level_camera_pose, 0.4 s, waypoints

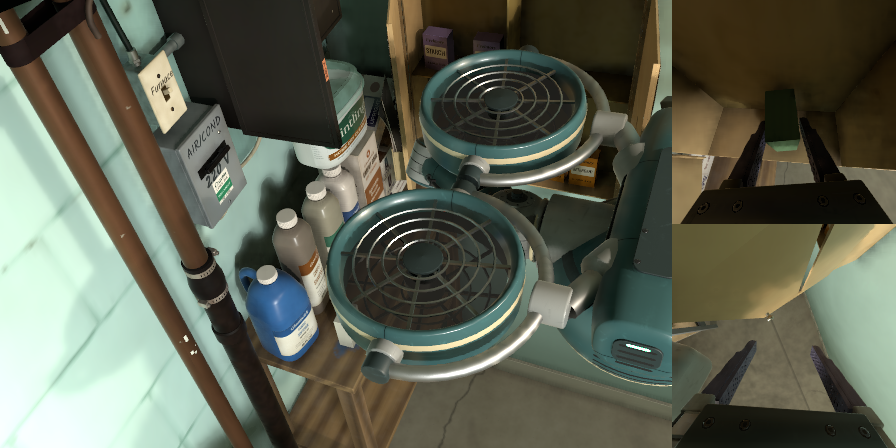R 447 929 876, -15 99 9, 80 7 60, 80. L 144 1115 1267, 21 72 66, 95 0 -30, 44. Camera 2107, -12 71 69, 99 17 0
R612732469485599509580507560080 L536779567521572566595500470044

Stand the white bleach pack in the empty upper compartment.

L524778529505573568600499494080
